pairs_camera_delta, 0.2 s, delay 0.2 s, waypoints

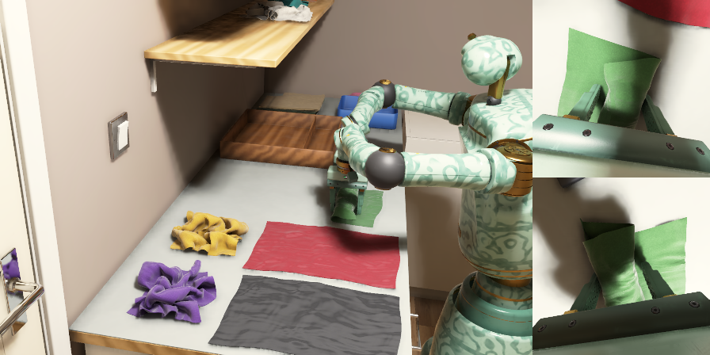R 261 40 1769, -1 92 39, 97 10 -22, 63. L 230 88 1655, 0 92 39, -97 -9 21, 65. Base. Camera 740, 3 -92 -39

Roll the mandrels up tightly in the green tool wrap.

R: position x=+4 y=+0 z=+1 rotation rx=+0.3 ry=-0.5 rz=+1.1 grip=+7 | L: position x=+2 y=+2 z=-4 rotation rx=+0.5 ry=-0.9 rz=+2.0 grip=+9 | base forward=+0 left=+0 turn_left=+0.0
